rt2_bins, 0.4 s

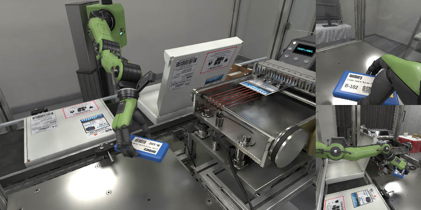R 523 -790 137, 46 -12 -88, -26 -97 0, 64, tips 15 6 125, 23 85 125, 6 87 125, -10 44 56. Camera 713 -1231 547, -25 83 -50, 96 28 -3

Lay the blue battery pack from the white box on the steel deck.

0 128 128 105 128 128 128 123 128 128 128 128 128 128 128 128 128 128 128 128
